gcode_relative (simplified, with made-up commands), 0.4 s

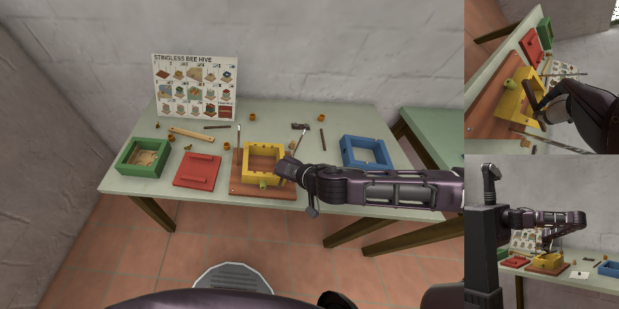R 440 -141 151, 54 -22 -81, 38 92 0, 0, tips 12 32 105, 13 50 106, 6 37 56, -8 35 50, -18 34 46. Base. Camera 125 4 643, 60 5 -80, 8 -100 0

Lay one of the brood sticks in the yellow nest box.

G91 G1 X38.0 Y46.1 Z-8.9 A0.0 B0.0 C12.1 S0.0
